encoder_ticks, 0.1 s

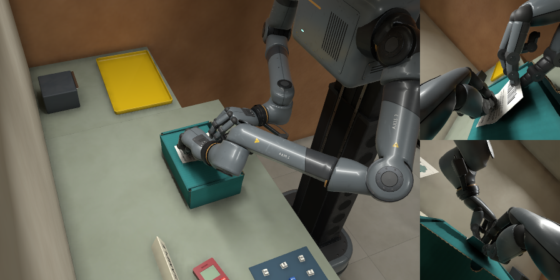R joints -9 27 -62 122 94 62 -95, 413 -5 112, 82 -2 -57, 57 2 82, 0, tips 17 37 123, 24 53 124, 6 52 124, -14 43 56. L joints 26 46 -50 109 86 -32 -43, 492 -7 92, 12 -42 -90, -21 87 -44, 0, tips 16 -50 120, 24 -54 126, 6 -49 122, -14 -43 57. Torso joints 778. Base. Camera 837 774 979, -33 -63 -70, -91 42 5
1941,2351,1345,3439,3117,2758,964,0,17,37,123,24,53,124,6,52,124,-14,43,56,2341,2572,1479,3288,3023,1687,1554,0,16,-50,120,24,-54,126,6,-49,122,-14,-43,57,778,0,0,2048

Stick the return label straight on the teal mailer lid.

1922,2359,1327,3462,3103,2768,959,6,16,32,122,25,60,124,6,60,124,-14,42,59,2344,2559,1470,3259,3032,1681,1540,0,20,-69,110,23,-36,117,6,-38,117,-14,-43,58,778,0,0,2048
